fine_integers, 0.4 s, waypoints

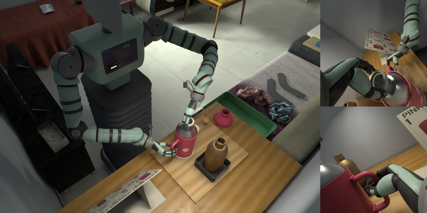R 462 24 932, 38 89 -26, 92 -40 0, 5, tips 13 30 105, 18 48 105, 3 48 105. L 449 105 1085, 3 -2 -100, -43 90 -3, 51, tips 13 -7 104, 18 -70 105, 3 -70 105. Base. Camera 860 -420 1924, -50 43 -75, 63 77 2
46152,2359,93213,-17337,-11349,-13256,541,1297,3024,10457,1820,4834,10479,312,4817,10482,44915,10539,108490,-6809,30451,-390,5064,1265,-670,10447,1772,-6997,10512,345,-6990,10525,0,0,0

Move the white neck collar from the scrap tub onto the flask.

46157,2328,93211,-17331,-11343,-13259,493,1260,3095,10422,1823,4838,10478,314,4749,10493,44936,10577,107982,-6812,30453,-386,3581,1295,-2287,10333,1782,-6074,10453,372,-6338,10425,3,-20,0
